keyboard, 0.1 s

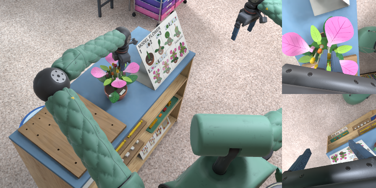R 536 864 1117, 0 100 0, -80 0 -60, 110. L -44 1077 1062, 0 100 0, 47 1 -88, 11. Camera 1293, 4 77 64, 100 -5 0

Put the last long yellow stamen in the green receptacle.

L> r1 w1 z10
